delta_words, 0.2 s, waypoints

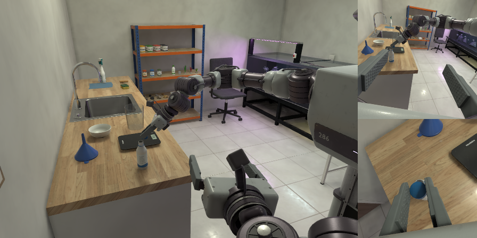R -165 462 913, -72 69 4, 5 0 100, 27. L 83 275 413, -11 7 99, 99 11 10, 104. Camera 630, 0 39 92, 100 1 0

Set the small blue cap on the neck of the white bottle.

R left 16 down 4 away 1 tipaway 0 close 9 L right 0 tipaway 0
